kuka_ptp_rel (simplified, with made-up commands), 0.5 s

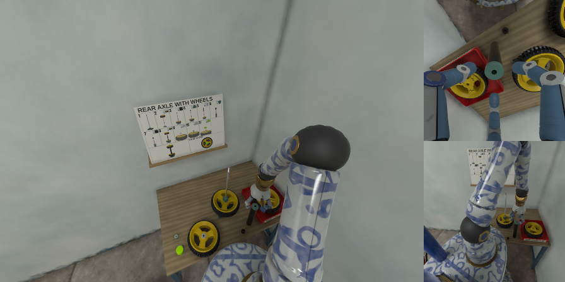R joints 18 29 8 125 -9 26 -55, 420 -71 846, 0 0 -100, 61 79 0, 63, tips 0 -40 147, 34 20 147, -34 20 146. Torso joints 536. Base. Camera 25 151 1572, 78 0 -63, 0 -100 0

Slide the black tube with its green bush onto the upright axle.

PTP_REL {A1 -1.45, A2 5.24, A3 -1.63, A4 -0.15, A5 -1.27, A6 -5.10, A7 1.46}
GRIP(29.9)
SET_thumb({thumb_x 0.0, thumb_y 12.6, thumb_z -2.4})
SET_index({index_x -13.9, index_y -7.7, index_z -3.8})
SET_middle({middle_x 12.6, middle_y -6.6, middle_z -2.9})
